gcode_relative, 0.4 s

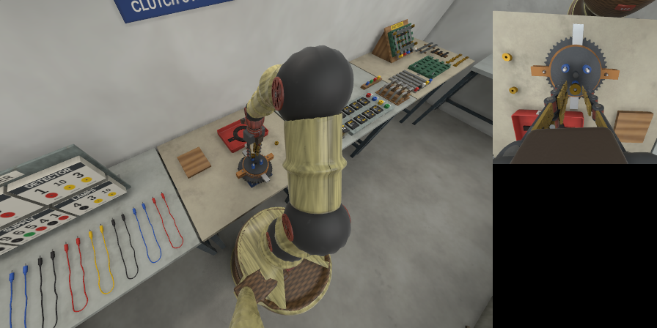R 447 -166 158, -1 0 -100, -9 100 0, 33. Camera 34 151 880, 44 -29 -85, -55 -83 0

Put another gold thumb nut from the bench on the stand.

G91 G1 X-15.8 Y-57.3 Z18.5 A0.0 B-0.1 C26.1 S32.8
